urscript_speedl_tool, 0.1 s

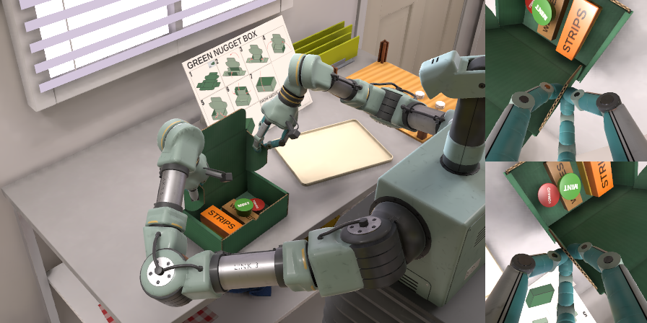R 49 984 1282, -43 90 -4, -89 -41 22, 0, tips 0 -6 145, 11 3 147, -5 2 145. L -114 985 1121, 4 90 43, 21 41 -89, 0, tips 0 5 145, 10 -5 147, -6 -2 145. Base. Camera 1164, 0 63 78, 100 0 0

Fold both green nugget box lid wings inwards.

speedl(in_tool([0.038, -0.081, 0.020, -0.49, -0.16, -0.11]), a=5) # right
rq_move(180) # right
set_thumb([0.000, 0.000, 0.000]) # right
set_index([0.000, 0.000, 0.000]) # right
set_middle([0.000, 0.000, 0.000]) # right
speedl(in_tool([0.037, 0.074, 0.035, 0.42, -0.28, 0.16]), a=5) # left
rq_move(178) # left
set_thumb([0.000, 0.000, 0.000]) # left
set_index([0.000, 0.000, 0.000]) # left
set_middle([0.000, 0.000, 0.000]) # left
set_base([0.000, 0.000, 0.00])
